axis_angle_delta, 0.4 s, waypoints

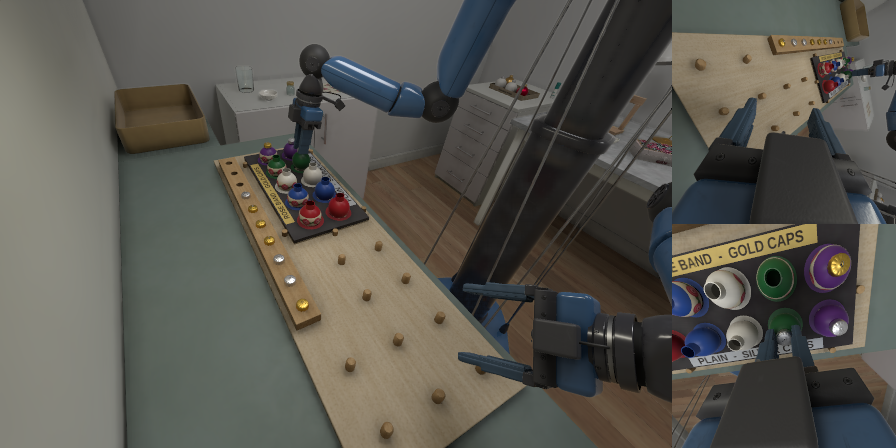R 355 -510 92, 17 -4 -98, -24 -97 0, 23. L 546 110 167, 12 -81 -58, -64 -51 57, 75. Base. Camera 836 130 511, -53 -53 -66, -74 67 7

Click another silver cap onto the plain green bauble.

right position: -0.1 0.1 -0.9; rotation: -0.85 0.13 -0.52 0.1; gripper: 4.2
left position: 0.0 0.0 0.0
base: 0.0 0.0 0.0
